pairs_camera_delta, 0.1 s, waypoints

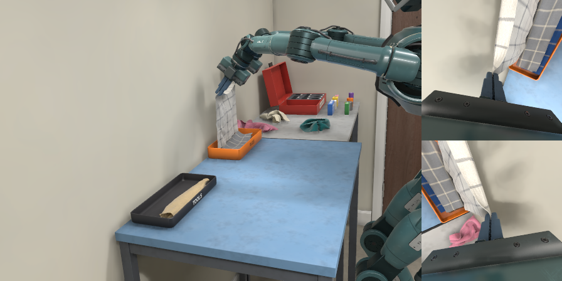R 102 -256 1696, -51 72 47, -76 -63 13, 2. L 33 -182 1501, -52 71 47, 76 64 -13, 2. Base. Camera 499, -7 -96 -28

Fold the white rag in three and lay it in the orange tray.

R: position x=+12 y=+0 z=-4 rotation rx=-0.3 ry=-0.1 rz=+0.0 grip=-2 | L: position x=+12 y=+0 z=-4 rotation rx=-0.6 ry=+0.1 rz=-0.4 grip=-2 | base forward=+0 left=+0 turn_left=+0.0
